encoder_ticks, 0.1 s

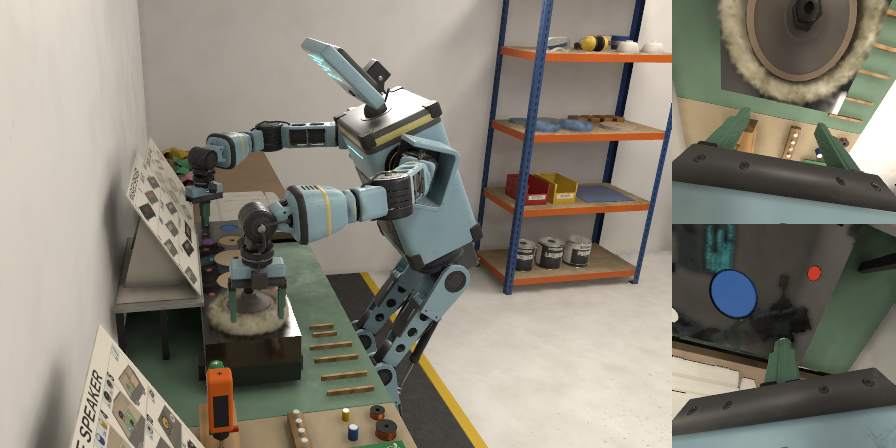R joints 110 24 -91 68 87 -85 105, 611 -161 142, 0 0 -100, 87 50 1, 0. L joints 128 64 -111 60 99 -84 84, 531 600 196, 1 2 -100, -100 0 -1, 90. Torso joints 426. Base. Camera 665 1783 835, -23 -91 -34, -97 23 3
3301,2316,1009,2826,3044,1077,3243,0,3499,2773,783,2730,3171,1093,3009,90,426,0,0,2048

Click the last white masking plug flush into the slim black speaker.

3295,2311,1004,2815,3041,1079,3238,30,3499,2770,783,2725,3172,1092,3008,90,425,0,0,2048
